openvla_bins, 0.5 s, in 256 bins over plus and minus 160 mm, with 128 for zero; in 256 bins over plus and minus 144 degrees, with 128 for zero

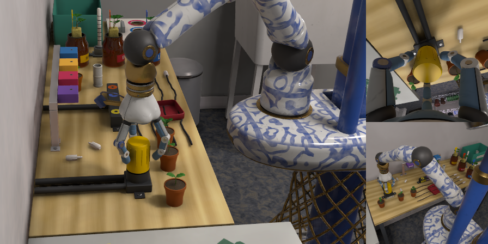R -101 67 1315, -5 89 46, 65 -32 69, 62, tips 0 -39 146, 34 19 146, -34 20 146. Camera 761, 5 -89 -46

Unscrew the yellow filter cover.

127 128 128 128 128 128 91 128 134 128 122 126 128 133 125 128
